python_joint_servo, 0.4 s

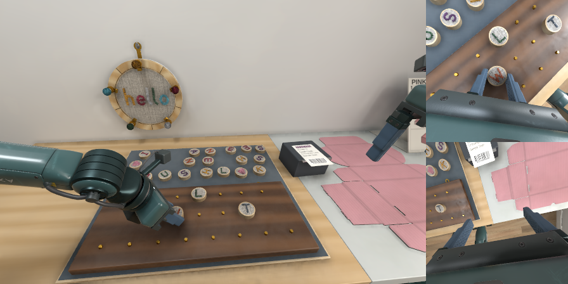R joints 140 79 -106 113 -73 111 -144, 351 -382 229, 14 -1 -99, 0 -100 1, 110. L joints 115 43 -119 131 -100 46 -142, 385 71 48, 27 -38 -88, -81 -59 0, 40. Torso joints 263. Base. Camera 117 -6 413, 85 -6 -53, -7 -100 0
right.servo_j([2.446, 1.377, -1.853, 1.974, -1.270, 1.930, -2.510])
right.gripper.move(0.110)
left.servo_j([2.012, 0.749, -2.076, 2.283, -1.750, 0.808, -2.483])
left.gripper.move(0.040)
torso.move(0.263)
base.move(0.000, 0.000, 0.000)

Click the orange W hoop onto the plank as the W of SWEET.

right.servo_j([2.447, 1.375, -1.852, 1.972, -1.269, 1.932, -2.510])
left.servo_j([2.013, 0.747, -2.075, 2.285, -1.749, 0.819, -2.473])
left.gripper.move(0.030)
torso.move(0.262)
